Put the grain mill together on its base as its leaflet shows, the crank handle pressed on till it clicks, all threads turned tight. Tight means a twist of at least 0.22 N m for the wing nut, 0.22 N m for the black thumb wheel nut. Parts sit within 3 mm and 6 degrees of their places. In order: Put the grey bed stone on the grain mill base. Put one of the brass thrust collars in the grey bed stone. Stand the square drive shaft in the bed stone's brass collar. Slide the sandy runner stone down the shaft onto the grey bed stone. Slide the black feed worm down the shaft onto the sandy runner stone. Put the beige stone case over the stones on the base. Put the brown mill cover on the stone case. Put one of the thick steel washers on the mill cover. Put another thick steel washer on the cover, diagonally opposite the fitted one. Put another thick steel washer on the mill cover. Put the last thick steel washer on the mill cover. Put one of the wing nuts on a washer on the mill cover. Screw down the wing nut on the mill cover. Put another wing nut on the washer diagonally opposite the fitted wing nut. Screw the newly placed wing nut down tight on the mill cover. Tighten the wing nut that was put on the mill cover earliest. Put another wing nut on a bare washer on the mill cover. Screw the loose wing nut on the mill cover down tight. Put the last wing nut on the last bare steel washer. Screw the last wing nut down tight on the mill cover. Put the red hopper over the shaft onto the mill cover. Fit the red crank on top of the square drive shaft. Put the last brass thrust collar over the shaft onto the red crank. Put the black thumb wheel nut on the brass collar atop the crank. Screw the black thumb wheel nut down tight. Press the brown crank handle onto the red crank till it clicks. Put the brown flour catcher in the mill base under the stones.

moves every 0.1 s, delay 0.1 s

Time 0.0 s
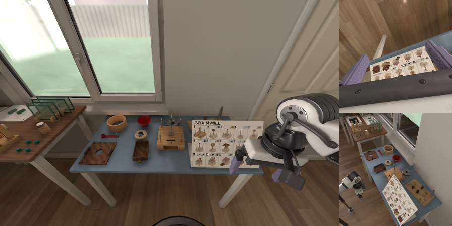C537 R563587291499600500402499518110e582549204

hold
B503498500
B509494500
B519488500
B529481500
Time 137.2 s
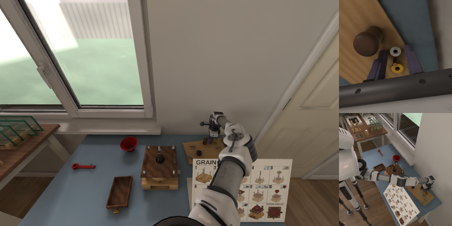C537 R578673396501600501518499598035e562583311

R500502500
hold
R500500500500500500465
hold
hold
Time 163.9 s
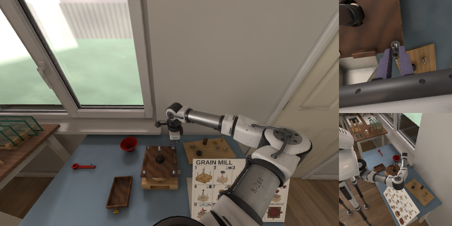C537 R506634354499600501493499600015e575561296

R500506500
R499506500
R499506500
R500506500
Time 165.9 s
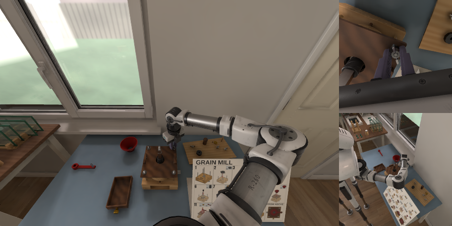C537 R506640355500600501583500556032e574560298

hold
hold
hold
hold
R499499510500499500500
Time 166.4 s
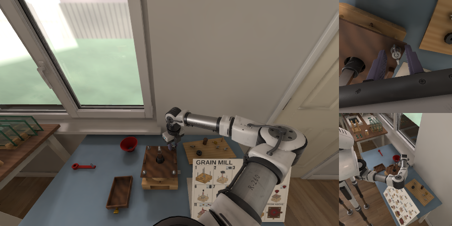C537 R506640355500600501582500557036e574560298

R499499521500497500500
R502500523499496500500
R508500519500496500500
R515500511500496500500
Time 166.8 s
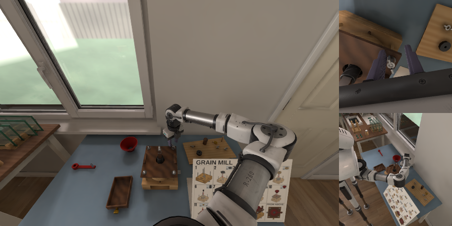C537 R507639363500600500580500560037e571561301

R521500503501497499500
R522500492500497499500
R519500483500496500500
R512500478500496500500
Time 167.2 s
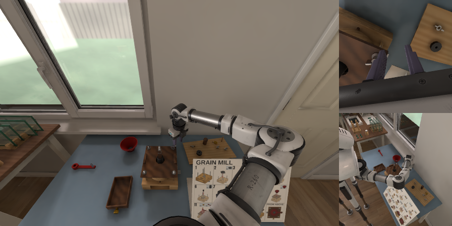C537 R515639361500600500577500564036e575561296

R505500477500496500500
R494500481500496500500
R486500486500496500500
R479500495499496500500
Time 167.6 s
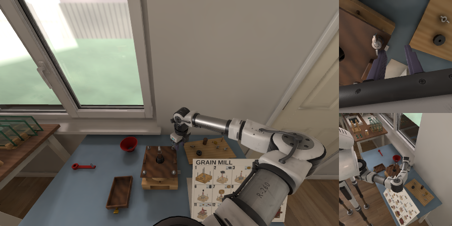C537 R514639353500600501573500568036e578560292

R476500505499496500500
R477500515500496500500
R482500521500496500500
R491500523500496500500
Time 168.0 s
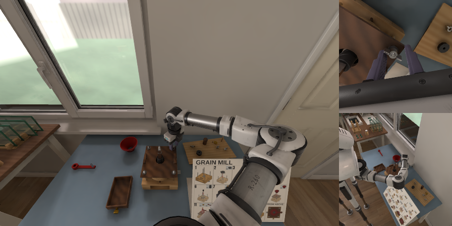C537 R505639358500600500569500573036e572561300

R501501521500497500500
R511500516500497500500
R518500510501497500500
R522500500501496500500
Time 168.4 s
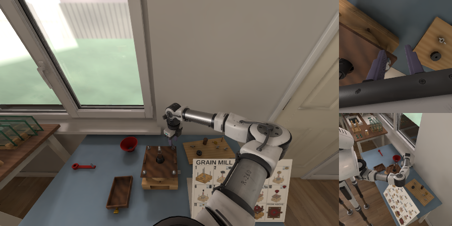C537 R508639364500600500565500576036e571562302

R523500491501496500500
R519500483500496500500e516501480
R513500479500496500500
R501501479500496500500
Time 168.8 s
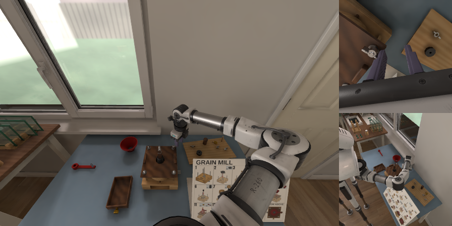C537 R516639359500600501561500580036e577562294

R492501482500496500500
R483501489499496500500
R477500497499496500500
R475500507500497500500
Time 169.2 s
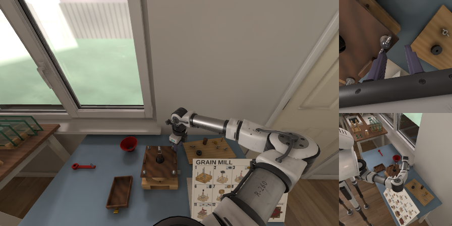C537 R510640354500600500556500583036e576561295

R477500515500497500500
R483500520500496500500
R492500522500496500500
R504500519500497500500
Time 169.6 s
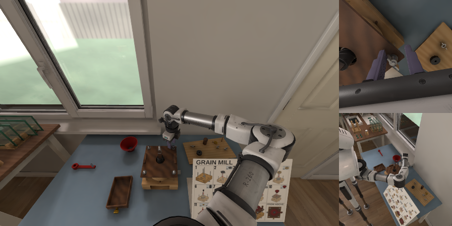C537 R503640361500600500551500586036e570563303

R513500515500497500500
R520500507501496500500
R524500499501496500500
R523500489500496500500
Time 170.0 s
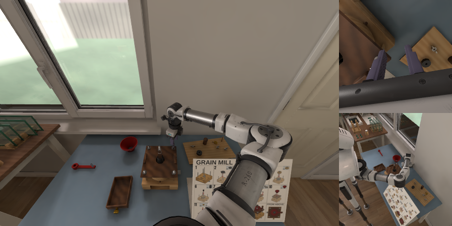C537 R510640364500600500547500588036e572563300

R519500484500496500500
R509501480500496500500
R500500480500497500500
R489500484500496500500
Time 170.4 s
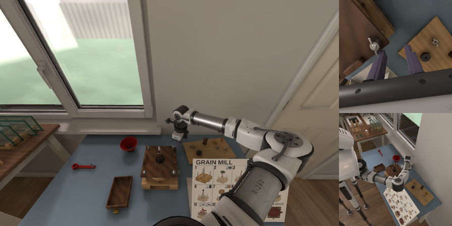C537 R515640357500600501542500591036e577562294

R481500490500496500500
R475500499499496500500
R474500507499496500500
R477501514500497500500
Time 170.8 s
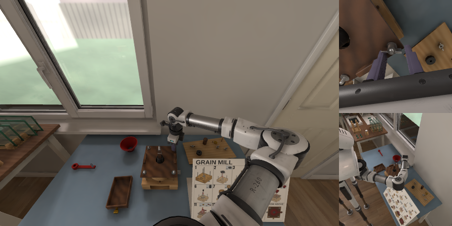C537 R506640356500600500537500593036e573562299

R484501519500497500500
R496500520500496500500
R507500519500496500500
R516500513501496500500
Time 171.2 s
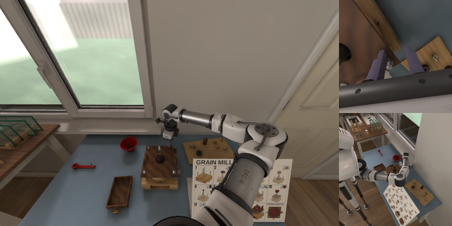C537 R503640363500600500532500595037e569563304

R522500506501497500500
R525500497500497500500
R524500490500496500500
R517500484500496500500
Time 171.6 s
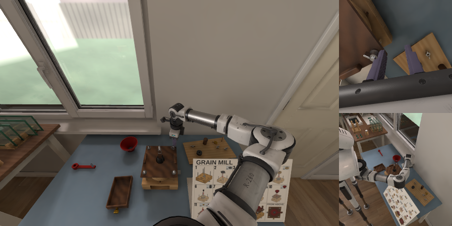C537 R512640363500600500527500596036e574563299

R507500480500496500500
R495500482500496500500
R486500486500496500500
R478500494500496500500
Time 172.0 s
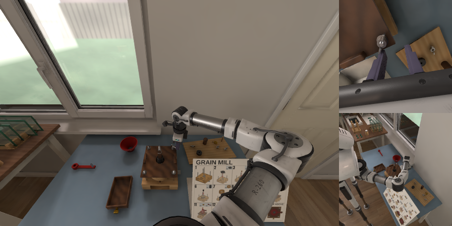C537 R512640356500600501522499598036e576563295

R477500499500497500500
R486500498499498500500
R496501495
R502501496
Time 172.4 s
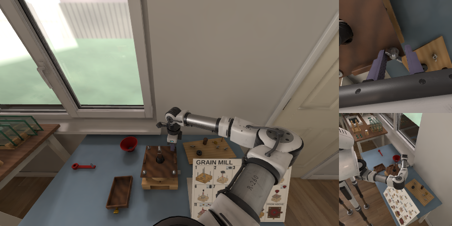C537 R506640355500600500518500598036e574562298

hold
hold
hold
R500489500
R501476500
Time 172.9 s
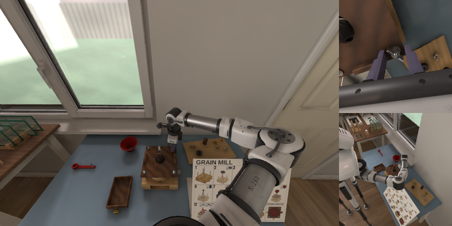C537 R506640354500600500518500598036e574562298

R502462501
R506456504500499500494
R518472513500497500500
R530497522500496500500
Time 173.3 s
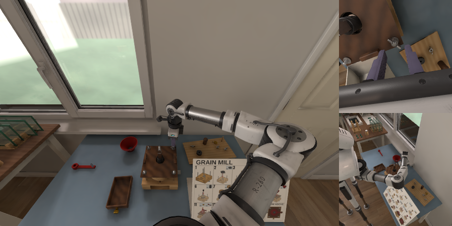C537 R508624356500600500517500598036e575555295

R535521526500495500500
R534534526500495500500
R533540524500495500500
R533541524501495500500
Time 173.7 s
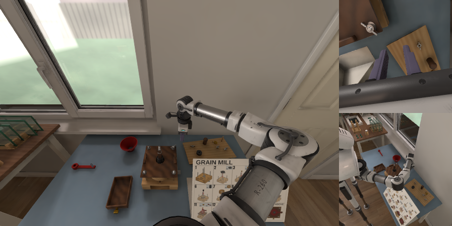C537 R522633366500600500511500599030e576563295

R533541524501495500500
R532541524501496499500
R530541523501496499500
R527539520500496500500
